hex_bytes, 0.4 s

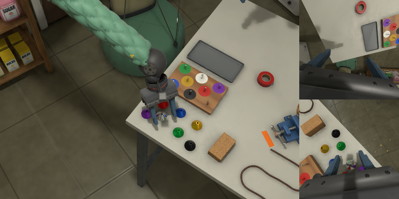R 80 1143 561, 22 87 -45, -90 0 -44, 58. L 390 950 935, 0 100 0, -90 0 -44, 110. Camera 1202, 2 88 48, 100 -3 0

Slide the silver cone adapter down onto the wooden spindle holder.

6EE7CE7BB8008008007958007FF800800800800000
